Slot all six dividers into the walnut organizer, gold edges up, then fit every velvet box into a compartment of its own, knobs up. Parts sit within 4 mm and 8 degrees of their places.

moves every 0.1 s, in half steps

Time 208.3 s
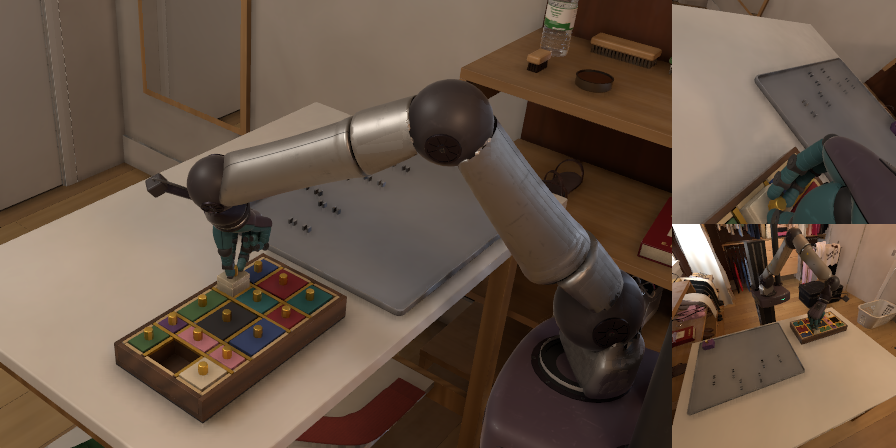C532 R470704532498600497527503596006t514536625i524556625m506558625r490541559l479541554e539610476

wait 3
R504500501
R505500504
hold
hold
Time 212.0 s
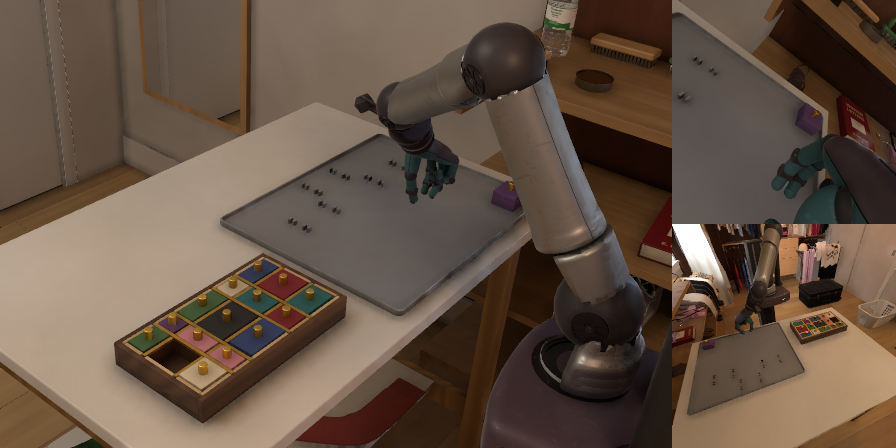C532 R552700594499600499571502570026t515526624i523567626m506568625r490540566l478539560e556600499

R644498603503526499500
R642500603503526499500
R642498603503528499500
R641500605503528499500
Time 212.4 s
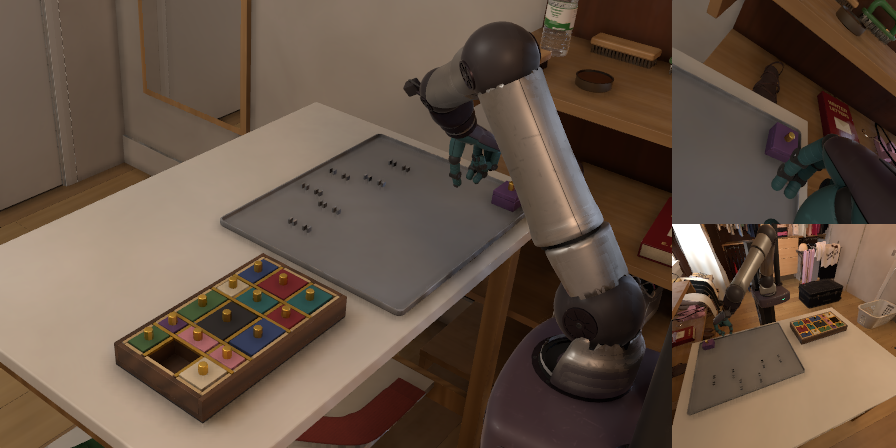C532 R575700611499600499581501559026t515526624i523567626m506568625r490540566l478539560e558605513

R642504603501526498500e534542603
R637512599501520498500
R616530581500514500500
R585544559502508501500
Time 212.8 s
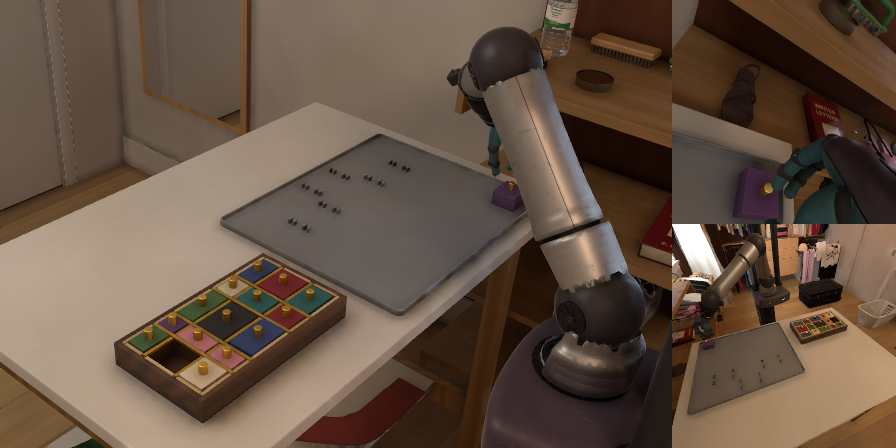C532 R595702626500600499587501550026t515526624i523567626m506568625r490540566l478539560e563612529

R548540534
R523524514
hold
hold
